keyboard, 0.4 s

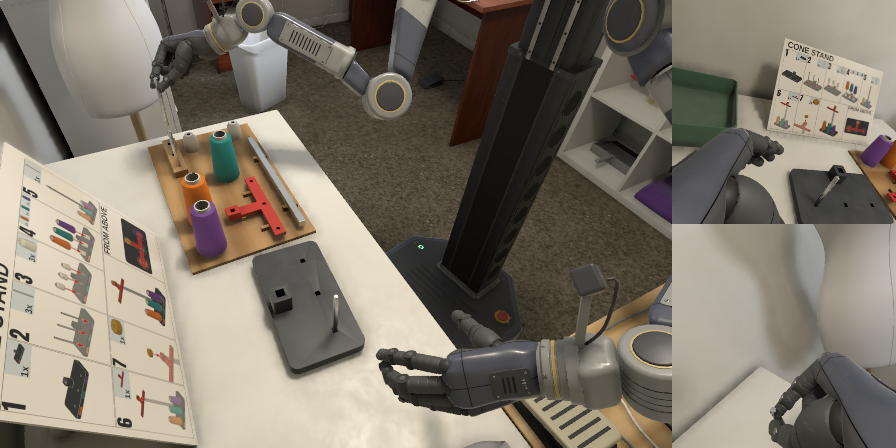R -339 455 813, -48 61 -64, -80 0 60, 0, tips 15 36 124, 17 54 125, 7 45 63, -10 42 56, -22 42 51. L 125 492 280, -43 57 70, 85 0 52, 96, tips 15 12 123, 21 -106 124, 4 -106 125, -13 -107 122, -28 -104 102. Base. Camera 663, 2 72 69, 100 -3 0

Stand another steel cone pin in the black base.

R> d58 r16 s64 q12
